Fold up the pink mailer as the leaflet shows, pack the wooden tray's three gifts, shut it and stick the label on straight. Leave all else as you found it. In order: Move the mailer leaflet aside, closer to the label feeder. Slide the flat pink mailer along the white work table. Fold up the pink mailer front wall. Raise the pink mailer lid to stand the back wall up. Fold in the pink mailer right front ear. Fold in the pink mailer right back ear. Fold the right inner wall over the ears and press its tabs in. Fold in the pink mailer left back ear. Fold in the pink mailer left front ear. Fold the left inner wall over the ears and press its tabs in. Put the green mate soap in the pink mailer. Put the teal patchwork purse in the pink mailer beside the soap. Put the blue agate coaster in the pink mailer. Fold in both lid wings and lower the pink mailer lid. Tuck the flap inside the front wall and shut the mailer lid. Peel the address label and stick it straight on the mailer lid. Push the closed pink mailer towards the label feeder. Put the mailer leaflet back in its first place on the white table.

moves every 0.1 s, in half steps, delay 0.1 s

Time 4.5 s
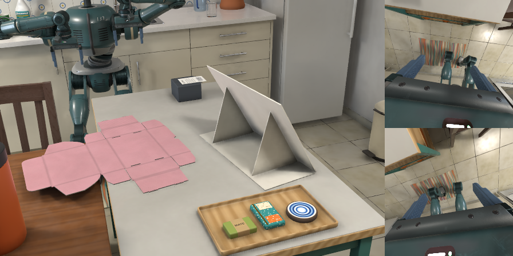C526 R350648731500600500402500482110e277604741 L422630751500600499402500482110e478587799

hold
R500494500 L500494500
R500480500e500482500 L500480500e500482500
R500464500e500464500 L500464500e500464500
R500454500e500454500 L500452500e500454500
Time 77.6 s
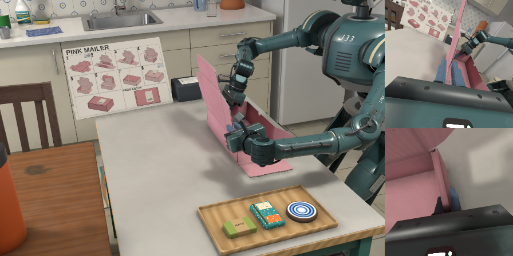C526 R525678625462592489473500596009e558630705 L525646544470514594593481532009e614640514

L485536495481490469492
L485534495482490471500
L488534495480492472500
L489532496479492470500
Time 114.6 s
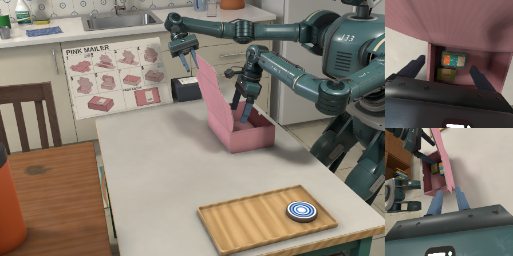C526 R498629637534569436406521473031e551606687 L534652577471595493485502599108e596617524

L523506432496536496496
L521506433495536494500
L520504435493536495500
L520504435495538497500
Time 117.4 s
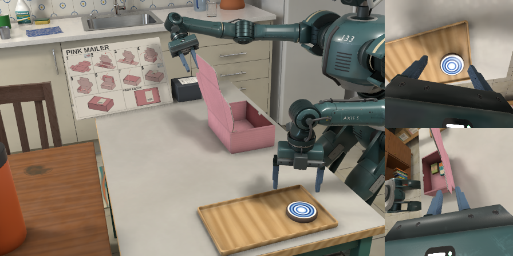C526 R498629637534569436406521473031e551606687 L564664481499600502598502481098e638615495

L509504474499516499500
L504502486499508499500
hold
hold
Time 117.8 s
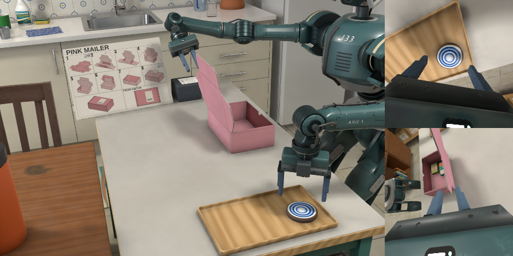C526 R498629637534569436406521473031e551606687 L566665475500600500595500469098e638615495

L500500500
L500500500500498500500
L500500500500486500500
L500500500500470500500
L500502500500462500500
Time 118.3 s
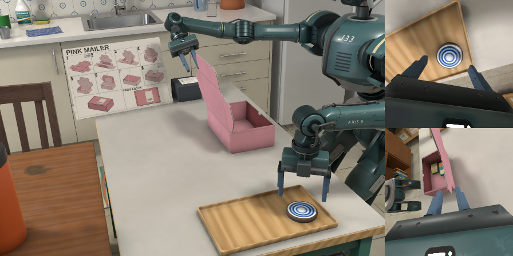C526 R498629637534569436406521473031e551606687 L566665475500600500596500473098e638615495

L500502500500462500500
L500500500500462500500
L501500501500462500500
L501502501500462500500e501494499
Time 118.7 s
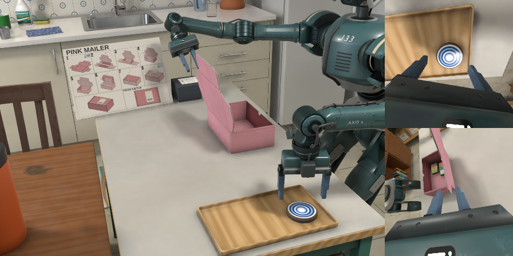C526 R498629637534569436406521473031e551606687 L566666475500600500600500501098e638615495

L500502500500462500500
L500500500500462500500
L501500499500462500500
L503500500500462500500
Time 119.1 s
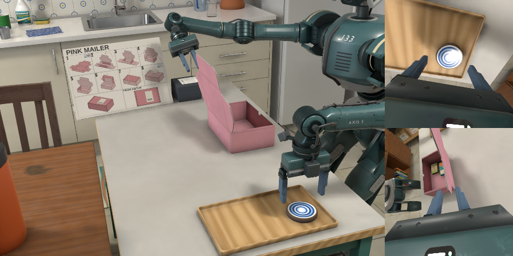C526 R498629637534569436406521473031e551606687 L566666475500600500596500529098e639614495

L503500500500462500500
L500500500500464500500
L500502500500464500500
L500502500500462500500
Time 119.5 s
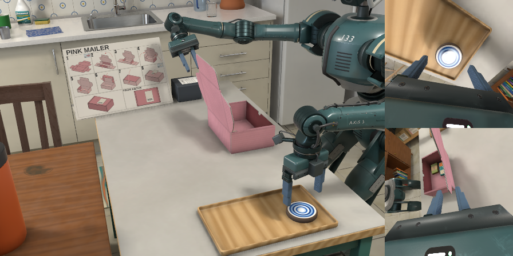C526 R498629637534569436406521473031e551606687 L567666475500600500584500554098e639615495

L500500500500462500500
L500500500500462500500
L501500501501462499500
L501500501501462499500
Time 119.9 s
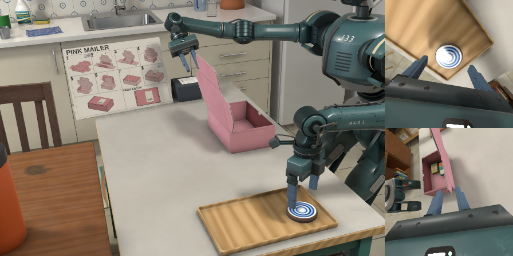C526 R498629637534569436406521473031e551606687 L567666475499600500565500576098e639615495

L500500500500464500500
L500502500499468499500
L501502499500472500500
L500500500500478500500e503496500
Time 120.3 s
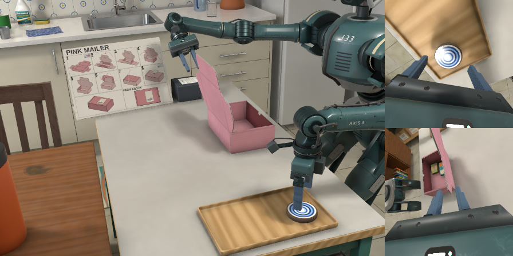C526 R498629637534569436406521473031e551606687 L567666475500600500543500590098e639616495

L500500500500484500500
L500500500500492500500
hold
hold
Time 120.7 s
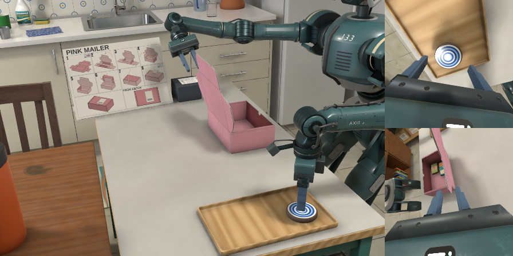C526 R498629637534569436406521473031e551606688 L567666475500600500531500595098e639615495

L500500500500500500500
L500504500
L500522503
L500544503
L500548503
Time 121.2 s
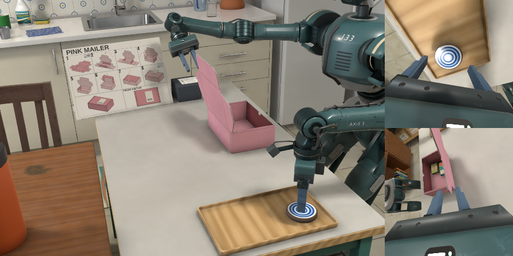C526 R498629637534569436406521473031e551606688 L567668475500600500531500595098e639616495

L501542501
L500532500
L500524500
L500512500
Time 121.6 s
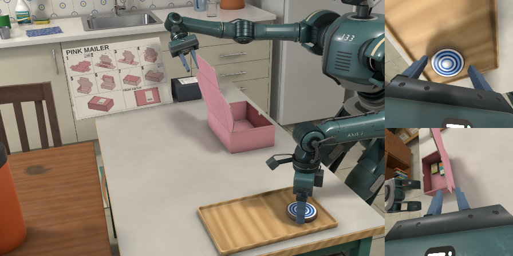C526 R498629637534569436406521473031e551606688 L567677476500600500531500595098e639619495

L500504500
hold
L500500500500500500496
hold
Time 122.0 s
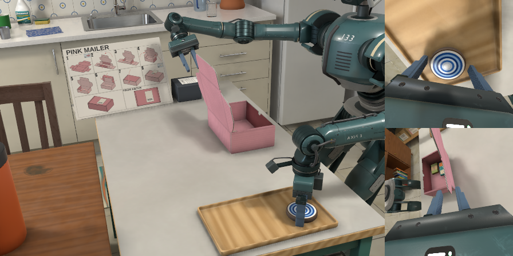C526 R498629637534569436406521473031e551606688 L567679476500600500531500595098e639619495

L500500500500500500496
hold
L500500500500500500496
hold
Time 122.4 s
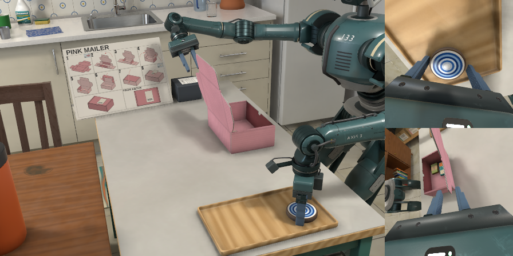C526 R498629637534569436406521473031e551606688 L567679476500600500531500595090e639619495

L500500500500500500496
hold
L500500500500500500496
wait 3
L500454500
